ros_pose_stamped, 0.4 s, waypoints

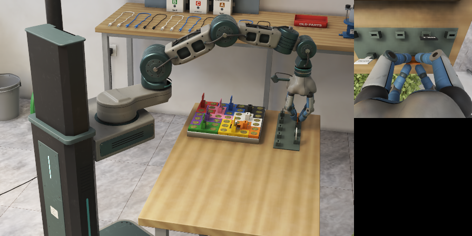R 596 -390 856, 1 -1 -100, 98 -18 1, 20, tips 0 -18 158, 20 0 157, 0 21 157, -19 0 158. Base. Camera -1010 -1463 1740, 61 66 -43, 73 -68 1
pose: {position: {x: 0.5959, y: -0.3895, z: 0.8565}, orientation: {x: 0.769, y: 0.639, z: 0.000, w: 0.004}}
gripper: {position: 0.0202}
thumb: {thumb_x: 0.0000, thumb_y: -0.0182, thumb_z: 0.1577}
index: {index_x: 0.0199, index_y: 0.0000, index_z: 0.1574}
middle: {middle_x: 0.0000, middle_y: 0.0210, middle_z: 0.1570}
ring: {ring_x: -0.0193, ring_y: 0.0000, ring_z: 0.1576}
base: {forward: 0.0000, left: 0.0000, turn_left: 0.000}

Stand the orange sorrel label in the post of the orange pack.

pose: {position: {x: 0.5961, y: -0.3897, z: 0.8499}, orientation: {x: 0.769, y: 0.639, z: 0.000, w: 0.005}}
gripper: {position: 0.0048}
thumb: {thumb_x: 0.0000, thumb_y: -0.0102, thumb_z: 0.1578}
index: {index_x: 0.0119, index_y: 0.0000, index_z: 0.1575}
middle: {middle_x: 0.0000, middle_y: 0.0131, middle_z: 0.1576}
ring: {ring_x: -0.0128, ring_y: 0.0000, ring_z: 0.1576}
